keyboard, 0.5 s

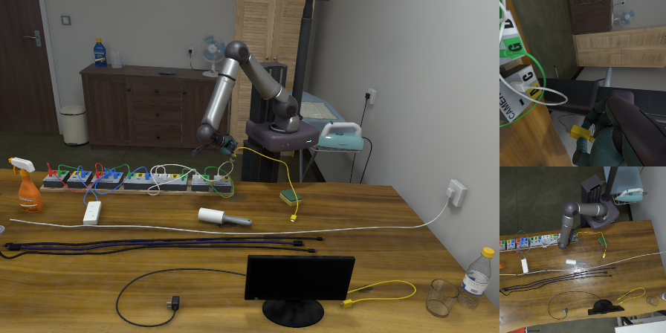R -13 708 1551, 71 69 10, -14 0 99, 1, tips 17 35 107, 18 57 109, 7 46 63, -10 42 56, -22 41 51. Base. Camera 1647, 3 43 90, 100 -7 0

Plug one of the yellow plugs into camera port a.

> a18 f72 w15 i1 e3 l8 x1
